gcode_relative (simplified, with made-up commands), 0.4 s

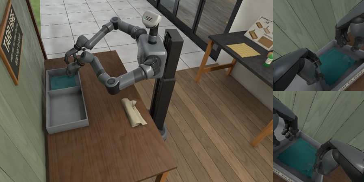R 687 -167 160, 8 15 -99, 97 20 11, 26, tips 17 25 123, 25 68 125, 6 68 125, -14 68 121. L 657 -30 159, 10 -13 -99, -99 -6 -10, 26, tips 17 -25 124, 25 -68 125, 6 -68 125, -14 -68 121. Base. Camera 396 1214 1129, -15 -71 -69, -99 15 7

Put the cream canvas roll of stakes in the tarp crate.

T1 G91 G1 X-46.9 Y-8.9 Z8.9 A-0.6 B3.1 C0.6 S26.3
T2 G91 G1 X-48.1 Y-8.5 Z9.0 A0.1 B2.7 C-0.5 S26.3
